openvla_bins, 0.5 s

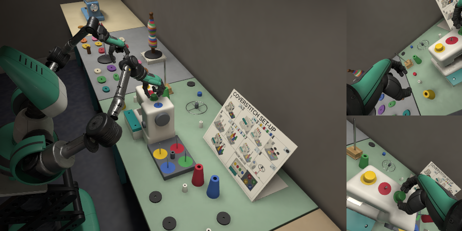R -92 -99 1320, 1 77 64, 91 -27 30, 31, tips 15 24 124, 24 70 126, 7 70 125, -10 41 62, -21 40 56. L -278 -289 1453, -1 77 64, -91 26 -32, 40, tips 15 -18 124, 24 -74 125, 6 -74 125, -10 -40 65, -21 -39 59. Base. Camera 1008, 0 -77 -63

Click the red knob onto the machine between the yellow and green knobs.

128 120 118 128 128 128 99 128 128 128 128 128 128 128 128 128 128 128 130 128 128 130 134 134 139 128 128 128 111 128 127 128 128 128 129 128 127 128 128 128 128 128 128 128 128 128 128
